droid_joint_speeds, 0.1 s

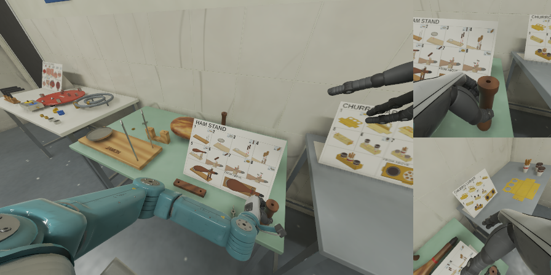R joints 119 34 -73 107 -102 104 -22, 523 -118 496, 50 55 -67, 36 -83 -42, 96, tips 15 -12 123, 21 106 124, 4 106 125. L joints 51 16 -89 104 -11 -78 141, 465 -56 77, 36 -61 -71, -86 -51 0, 26, tips 15 -25 124, 21 -66 125, 4 -65 125. Torso joints 305. Base. Head 26 37. Camera 147 38 614, 72 35 -61, 43 -90 0

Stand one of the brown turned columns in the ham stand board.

[0.00, 0.00, 0.00, 0.00, 0.00, 0.00, 0.00, 0.00, 0.000, 0.000, 0.000, 0.000, 0.000, 0.000, 0.000, 0.000, 0.000, 0.00, 0.00, 0.00, 0.00, 0.00, 0.00, 0.00, 0.89, 0.000, 0.000, 0.000, 0.000, 0.000, 0.000, 0.000, 0.000, 0.000, 0.000, 0.000, 0.000, 0.00, 0.00, 0.00]
